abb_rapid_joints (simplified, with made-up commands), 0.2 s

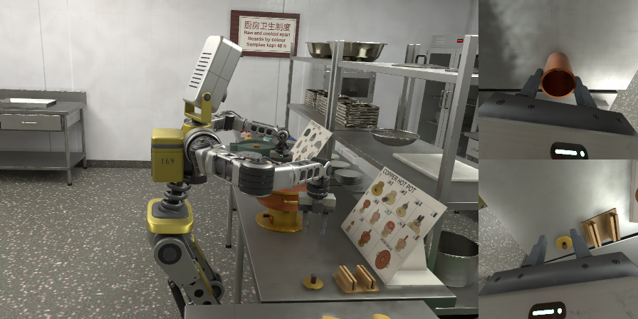R joints 105 75 -108 114 -88 85 -37, 384 -341 140, 1 1 -100, 97 -26 0, 46. L joints 87 59 -98 77 -90 80 -89, 496 395 85, 0 1 -100, -95 30 0, 59. Torso joints 400. Base. Camera -99 -1443 690, 20 94 -27, 98 -19 5
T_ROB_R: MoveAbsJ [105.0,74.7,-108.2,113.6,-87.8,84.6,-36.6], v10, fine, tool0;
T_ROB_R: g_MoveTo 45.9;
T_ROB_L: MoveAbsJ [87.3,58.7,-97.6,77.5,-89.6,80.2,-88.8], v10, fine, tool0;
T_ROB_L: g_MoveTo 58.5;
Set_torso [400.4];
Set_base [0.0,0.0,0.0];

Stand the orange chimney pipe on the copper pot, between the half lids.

T_ROB_R: MoveAbsJ [102.6,81.7,-108.8,111.1,-90.5,83.4,-44.7], v300, fine, tool0;
T_ROB_L: g_MoveTo 48.3;
